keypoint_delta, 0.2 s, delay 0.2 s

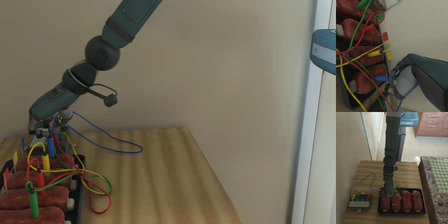R -279 334 814, -25 90 36, -83 -1 -55, 0, tips 17 34 106, 19 52 108, 6 43 75. Base. Camera 444, 0 32 95, 100 0 0

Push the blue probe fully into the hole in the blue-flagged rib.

R500505500500499500500499500t504527482i506478480m500500496
